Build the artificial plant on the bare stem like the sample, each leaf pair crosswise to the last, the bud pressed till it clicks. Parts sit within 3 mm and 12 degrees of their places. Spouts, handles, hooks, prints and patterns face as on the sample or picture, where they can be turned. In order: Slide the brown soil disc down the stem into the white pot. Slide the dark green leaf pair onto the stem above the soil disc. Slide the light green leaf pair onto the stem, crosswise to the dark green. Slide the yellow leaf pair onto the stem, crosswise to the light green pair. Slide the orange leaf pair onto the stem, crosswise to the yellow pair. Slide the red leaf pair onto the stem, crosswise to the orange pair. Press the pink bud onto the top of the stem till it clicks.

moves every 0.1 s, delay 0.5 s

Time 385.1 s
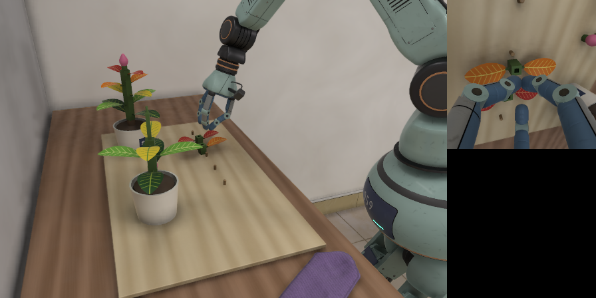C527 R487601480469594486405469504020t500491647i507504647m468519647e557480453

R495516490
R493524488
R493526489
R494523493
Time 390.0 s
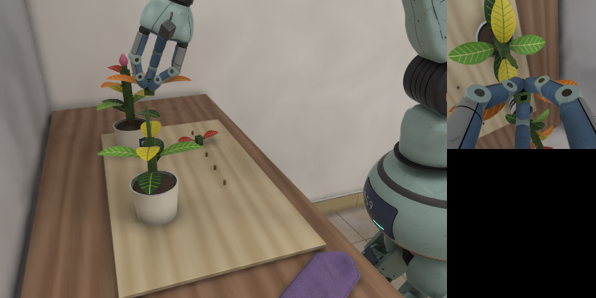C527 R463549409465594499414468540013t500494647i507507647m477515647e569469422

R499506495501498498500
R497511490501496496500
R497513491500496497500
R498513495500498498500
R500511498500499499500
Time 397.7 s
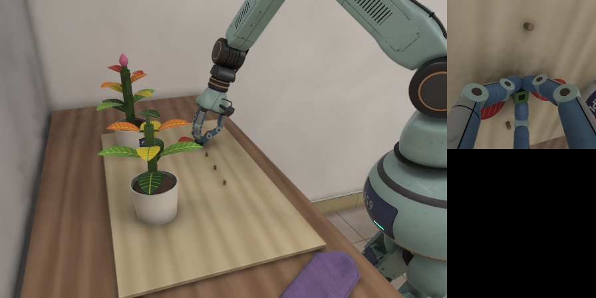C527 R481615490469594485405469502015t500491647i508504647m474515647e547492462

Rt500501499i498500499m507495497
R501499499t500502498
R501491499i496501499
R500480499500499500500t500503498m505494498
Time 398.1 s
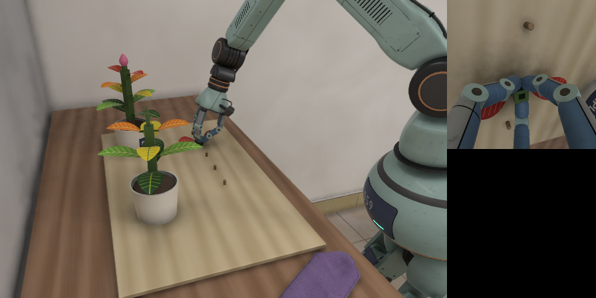C527 R481615490469594485405469502013t500491647i508504647m477513647e547492462

R499469493500497500500i495501498
R498461487500494500500t500503499i495501498
R497459478500489499500
R495459471500486499500
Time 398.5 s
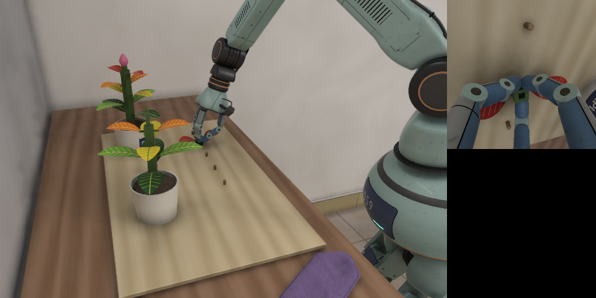C527 R481614490469594485405469502012t500491646i508504647m478513647e548492462

R494459465499484499500
R494461463499483499500
R494461462499482499500
R493461461499482499500
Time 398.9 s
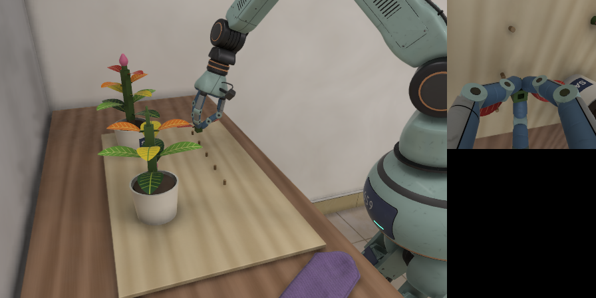C527 R481598484471594482405469493012t500492646i506505646m477511647e554484456

R492463460499482499500
R491465459499482499500
R490467458499481499500
R488470457498481499500
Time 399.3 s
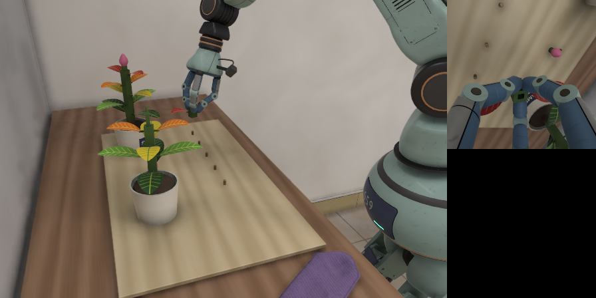C527 R478581468477594475409470470012t500492646i506505646m477511647e559477447

R486473456498482500500
R485476455499482500500
R483480454499481499500
R481482454499481499500
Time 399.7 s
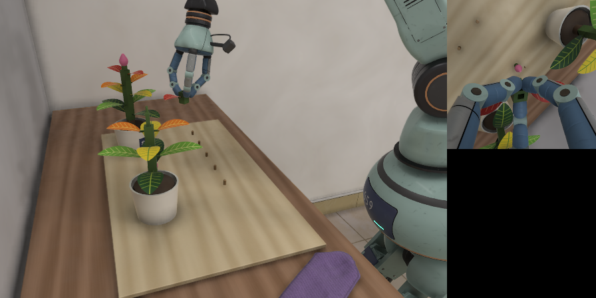C527 R476567453485594470419471449012t500492646i506505646m477511647e560475442

R481486456499483499500
R483490460498485500500
R487493469498489500500
R491496480499493500500
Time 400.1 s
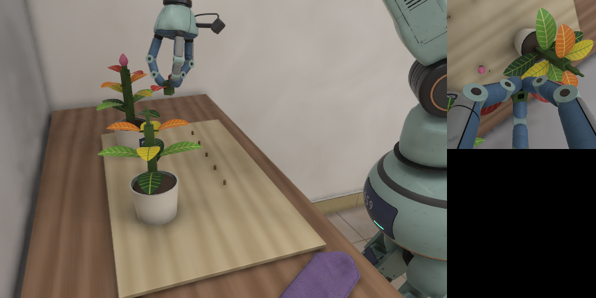C527 R469554430497594466439471426012t500492646i506505646m477511647e555478435

R495498491
R498500498
hold
hold
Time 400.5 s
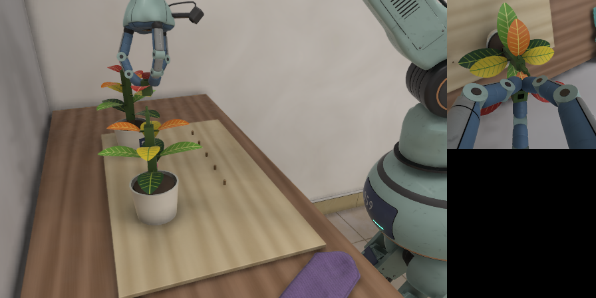C527 R462549414505594465455471415012t500492646i506505646m477511647e547484431

R503502499500497502500
R506505497501495504500
R508507497502494505500
R508508497502494505500
R505509498501496504500
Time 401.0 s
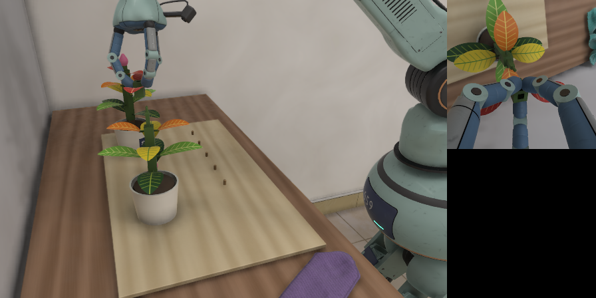C527 R461549411506594465459471414012t500492646i506505646m477511647e544487429

R502511499
R500510500
R500509500
R500508500
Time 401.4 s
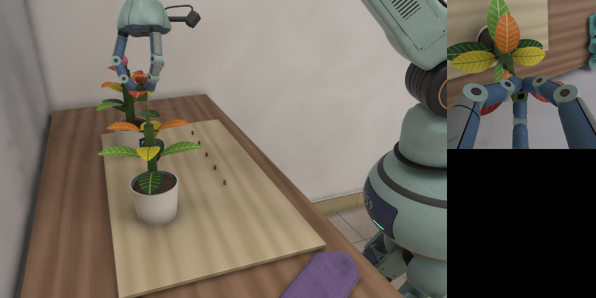C527 R463551410503594467467470411012t500492646i506505646m477511647e548483428

R500508500
R500511500
R501515500
R501516500
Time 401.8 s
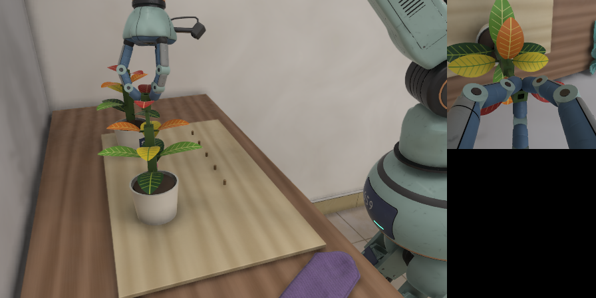C527 R464555409502595467470469410012t500492646i506505646m477511647e549482428

R500513500
R500507500
R501503500501500500500
hold
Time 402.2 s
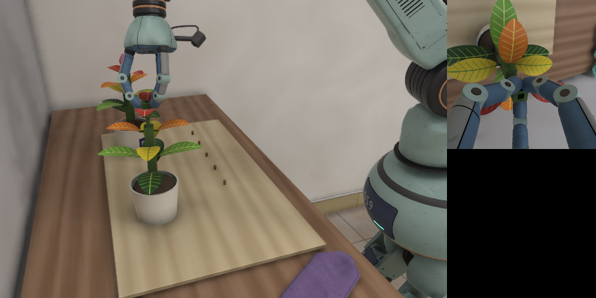C527 R464560409502595467470469410012t500492646i506505646m477511647e548483428

hold
Rt500498501i502498500m496502500
Rt500498502i503497501
Rt500497502i503496501m497502499
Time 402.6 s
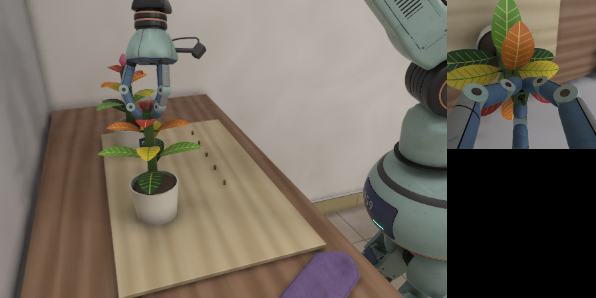C527 R464564409501595467470469410012t500493646i506505646m476512647e548483428

Rt500499501i500499500m497502499
Rt500501499m496503499
Ri498501499m495504500
hold
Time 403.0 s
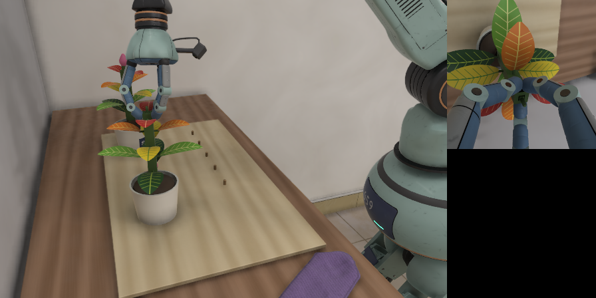C527 R464564409501595468470470409014t500492646i507505646m474513647e548483428

hold
hold
R501493506t500490500i511507500m514493500
R501486513500499500500t500481499i521513500m503499500
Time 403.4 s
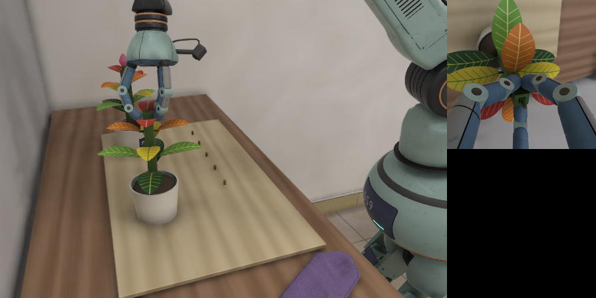C527 R464564409501595468470470409018t500491647i508503647m470515646e548483428

R498480524501498500500t500474500i525514500m497502500
R495480534502496501500t500479500
R491492542504491502500t500487500
R490507546507486502500
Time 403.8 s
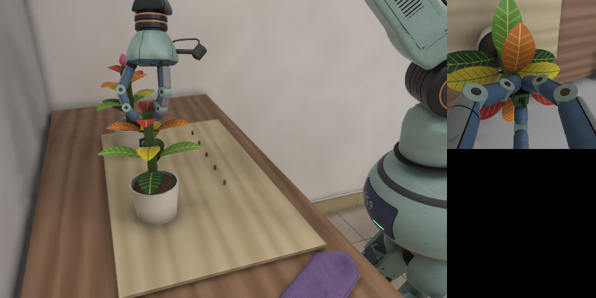C527 R464564409502595468470470409020t500491647i507504647m468518646e548483428

R489521542508484503500i501501500
R490530534509484503500
R490539528509484503500
R489546523509484503500
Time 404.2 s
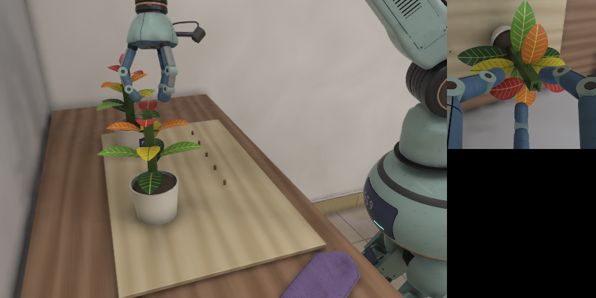C527 R463556422502595470475472407056t500465647i531518647m468518647e547484433

R490550519508485503500
R490551515508486503500
R491547512507487504500
R493543509506489503500
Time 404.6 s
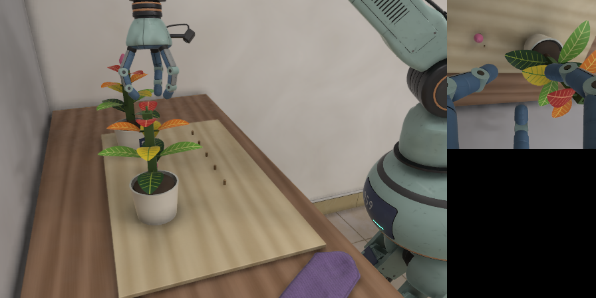C527 R458566439504598482499482402060t500462647i533519647m467519647e540491437

R495533506505492502500
R496522503503495502500
R498510501501497501500
hold
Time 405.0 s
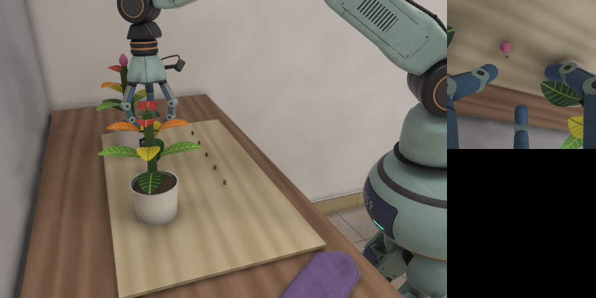C527 R454588447503600494522494403061t500462647i533519647m467519647e534500438

hold
hold
R501506502t500505500i496498500m505498500
R501513503
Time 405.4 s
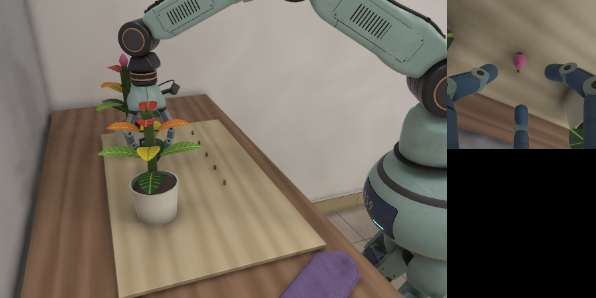C527 R452600450500600499532499405061t500462647i533519647m467519647e531503438

R501519503t500505500i496498500m505498500
R501521503i496498499m503498499
R501520502501501500500t500510497i488493496m512493496
R501517501t500504499i495497499m506496499
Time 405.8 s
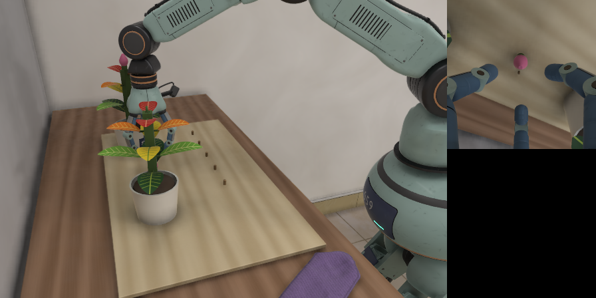C527 R452601450500600500533500406060t500462647i533519647m467519647e531504438

R500514500t500499501i501501501m498501501
R500513500m494503502
R500507500
Rt500499500
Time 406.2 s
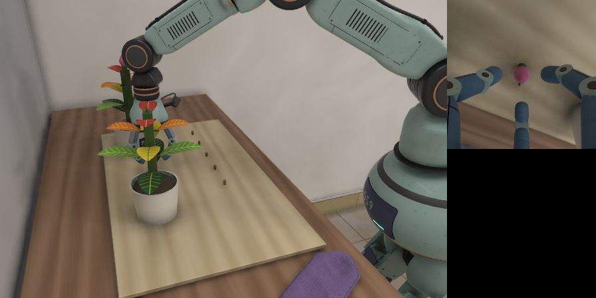C527 R452610451500600500533500405045t500469646i526515646m474515646e529508439

hold
R500500500i501500500
Rt500505500i496497500m504498500
hold
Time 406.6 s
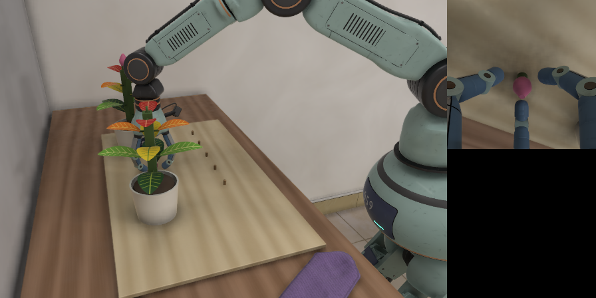C527 R452615452500600500532500405046t500468647i527516646m473515646e527510439

Rt500505500m504498500
Rt500505500i496498500m504498500
Rt500505500i496498500m504498500
Rt500505500i496498500m504498500
Rt500505500i496498500m504498500
Rt500505500i496498500m504498500
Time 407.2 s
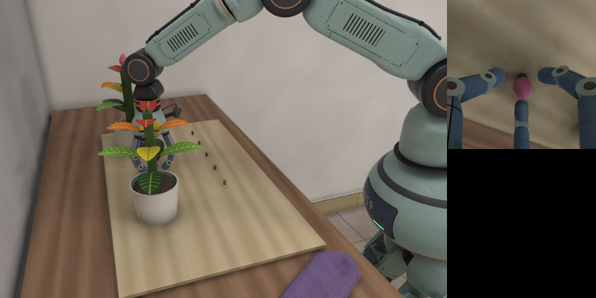C527 R452615452500600500532500405040t500472647i524514646m476514646e527510439

Rt500505500i496498500m504497500
Rt500505500i496498500m504497500
Rt500505500i496497500m504497500
Rt500503500i496497500m502499500
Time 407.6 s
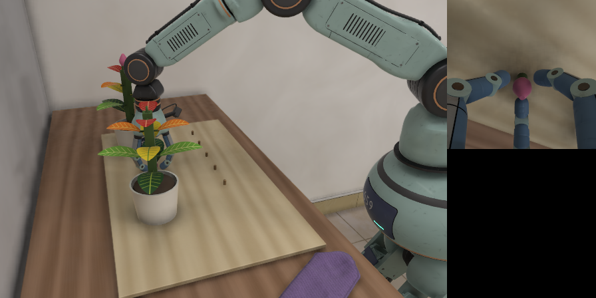C527 R452615452500600500532500405031t500477647i521512646m479512646e527510439

Rt500504498i495497498m505497498
Rt500512493i485491491m515491491
Rt500519489i477487484m524486484
Rt500515492i482489488m519489488
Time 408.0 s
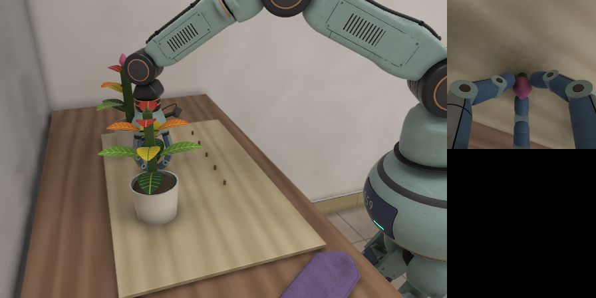C527 R452615452500600500532500405021t500483647i516510647m483510647e527510439

Rt500514493i483490489
hold
hold
R500492500
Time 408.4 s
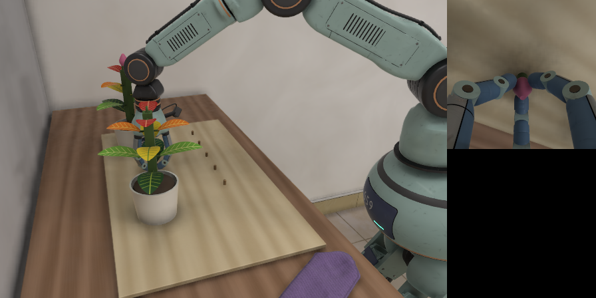C527 R452615452500600500532500405016t500486646i514508646m485509646e527510439

R500482500
R500471498
R500464495
R499458491
R499456487
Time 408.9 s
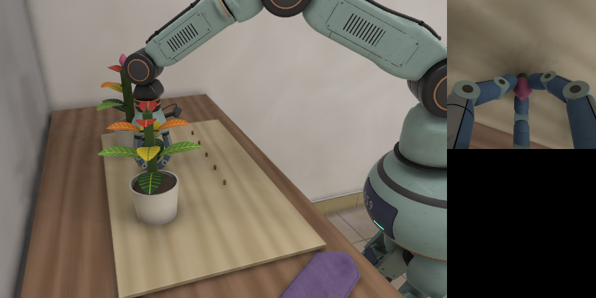C527 R452614451500600500532500405016t500486646i514509646m485509646e528509439

R499454484
R499453483
R498453482
R498454482t500516491i480488487m521488487
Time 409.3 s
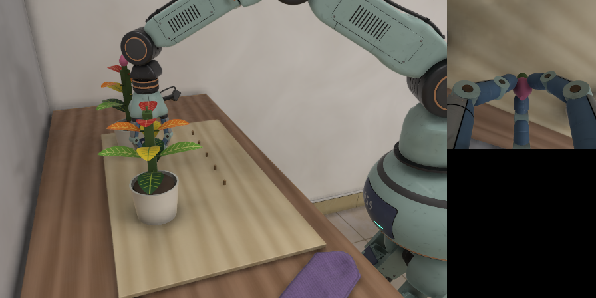C527 R452599449500600500533500405016t500486646i514509646m485509646e532502437

R499454480t500518490i478487485m523487485
R500455478t500520489i476486483m525486483
R501458474
R503461470t500519489
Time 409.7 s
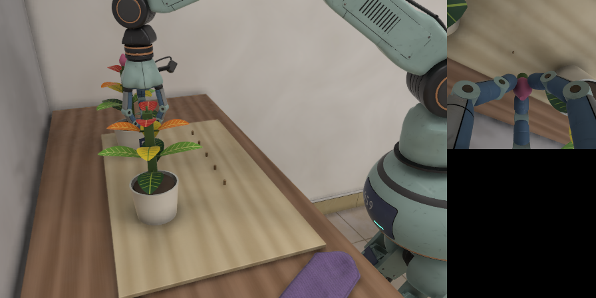C527 R452579442500600501532501405016t500486646i514509646m485509646e536496433

R506469464m525485483
R509477459
R511490460
R512500464499499500500
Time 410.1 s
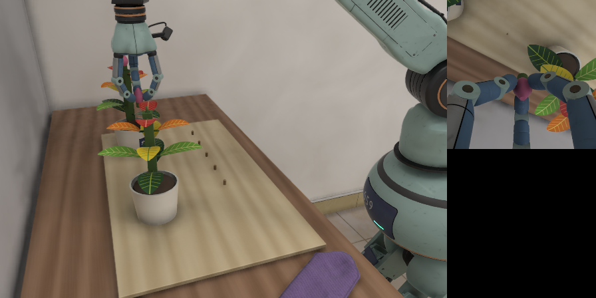C527 R452559432500600501532501405015t500486646i514509646m485509646e539492429

R509505473
R506505483
R503504492
hold
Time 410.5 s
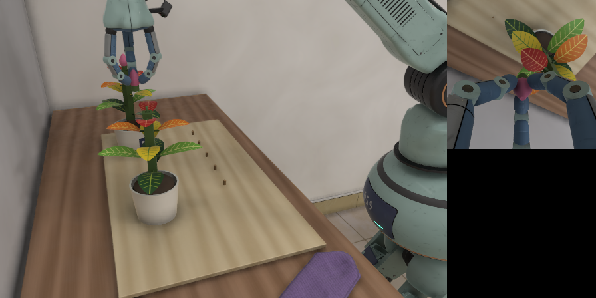C527 R455549418500600501532501405015t500486646i514509646m485509646e541490424

R500500500
hold
R501501501t500523486i472483479m530483478
R504504503t500529480i465479469m537479468
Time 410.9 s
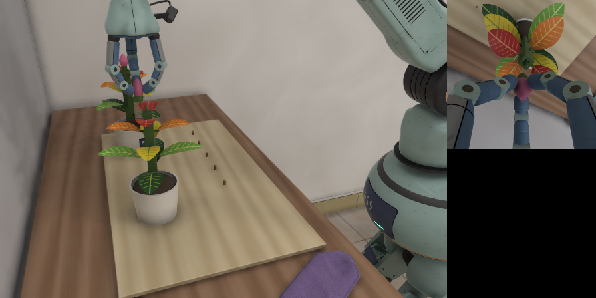C527 R458551407500600500533500406015t500486646i514509646m485509646e545486419

R507507505t500530479i464478467m537479466
R506508504
R504509502501500500500
R501508500
R500507500
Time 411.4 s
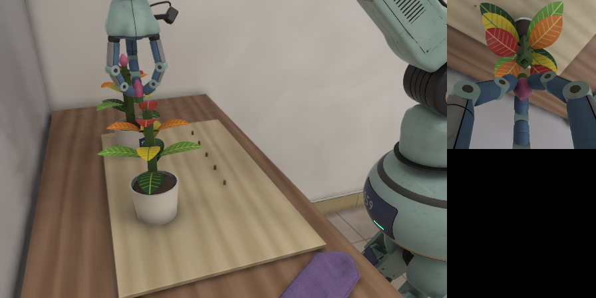C527 R459551408500600500533500406015t500486646i514508646m485509646e545486419

hold
hold
hold
R500502500
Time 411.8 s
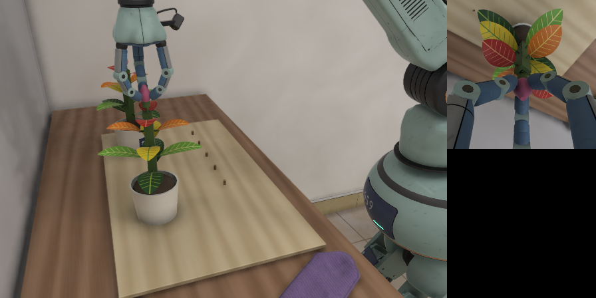C527 R461554409500600501533501406015t500487645i514508646m486509645e547484420

R500504500
R500506500
R499509500
R499511500
R499513499
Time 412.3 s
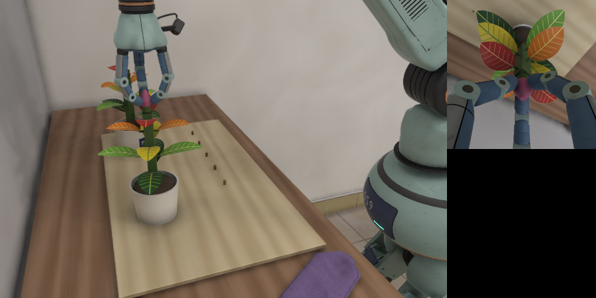C527 R461556409500600501533501406015t500487645i514508646m486509645e547484420

R499513499
hold
R499509500
R499506500
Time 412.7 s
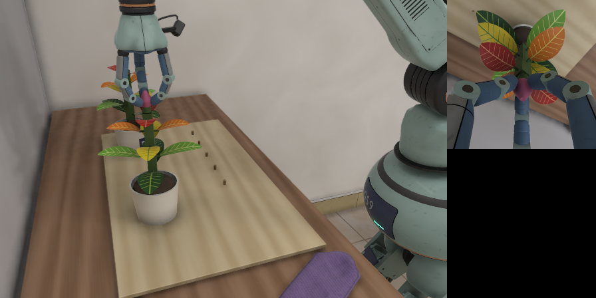C527 R461557409499600501533501406014t500487645i514508645m486509645e547484420

R499503500
R500501500
R500499500
hold
R499499500
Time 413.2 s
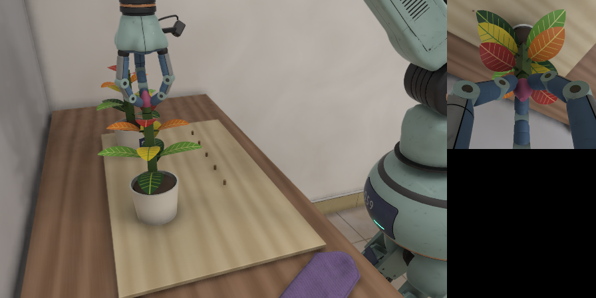C527 R461557409499600501533501406014t500487645i514508645m486509645e547484420

hold
R500499500
hold
Rt500524485i471483477m529483478
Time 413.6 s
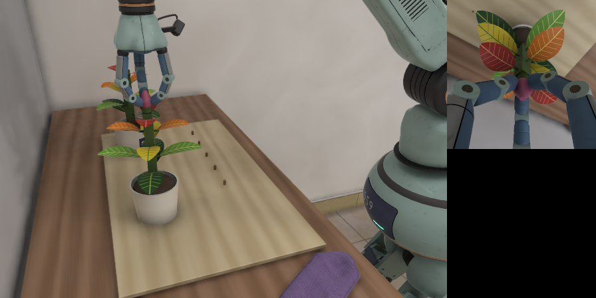C527 R461556409500600501533501406014t500487645i514508645m486509645e547484420

Rt500509496i489493494m511493494
Rt500499500i501500500m499500500
Rt500497500i502501500m498501500
Rt500495500i504502500m496502500
Rt500481500i515508500m485508500
Rt500480500i517510500m484509500
Rt500486501i512507501m489506501
hold
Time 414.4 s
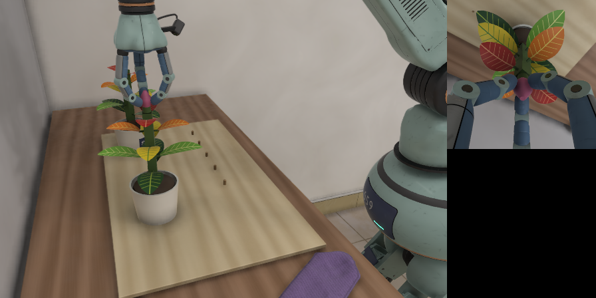C527 R461556409500600501533501406017t500485646i515509646m485509646e547484420

hold
R500499500i499500500
R500492500
R502484500
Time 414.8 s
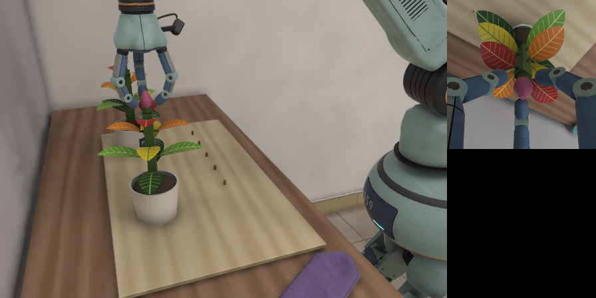C527 R461556409500600501533501406050t500467646i529517646m471517646e547484420

R510477501
R520475502
R534481504
R543489505
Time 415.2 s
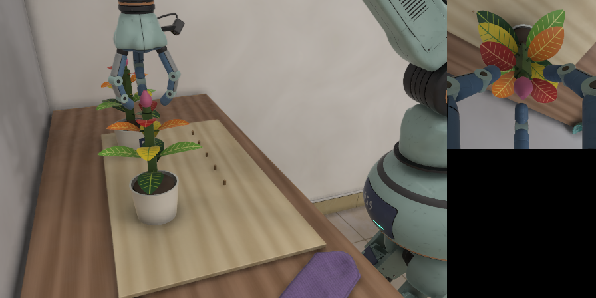C527 R461556409500600501533501406055t500465647i531518647m469518647e547484420

R544492505
R539494504
R529496503
R518497502
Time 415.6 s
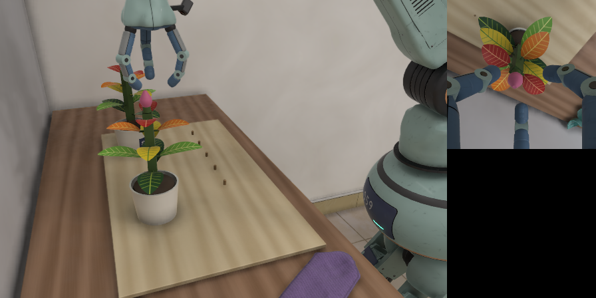C527 R469546410499600501533501406055t500465647i531518647m469518647e556477421

R509498501
hold
hold
hold
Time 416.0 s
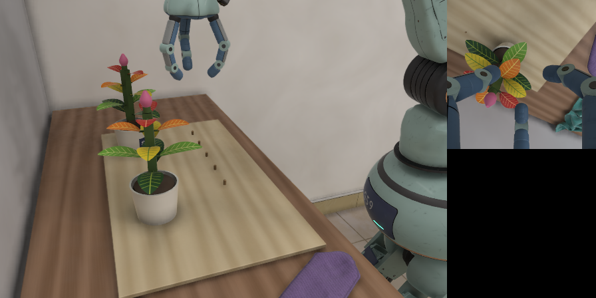C527 R485543412499600501533501406055t500465647i531518647m469518647e569469423

hold
hold
hold
hold
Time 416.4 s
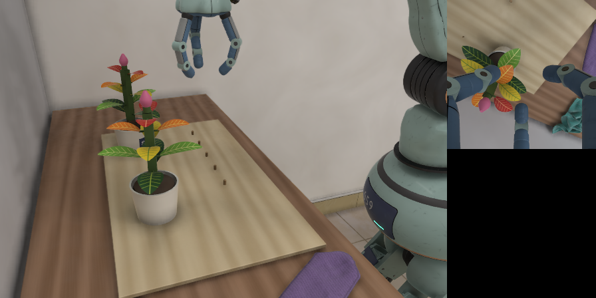C527 R488542412500600501533501406055t500465647i531518647m469518647e574467423

hold
hold
hold
hold
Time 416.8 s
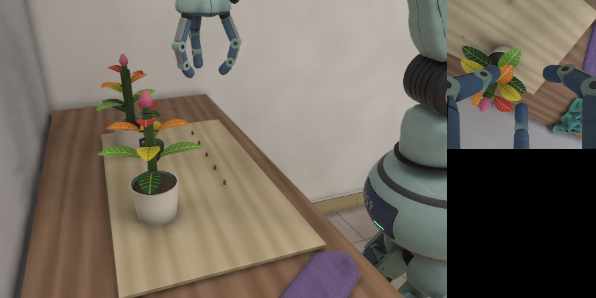C527 R488542412500600501533501406055t500465647i531518647m469518647e574467423

hold
hold
hold
hold
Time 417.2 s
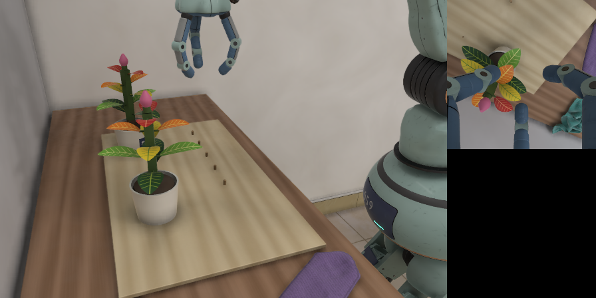C527 R488542412500600501533501406055t500465647i531518647m469518647e574467423

done
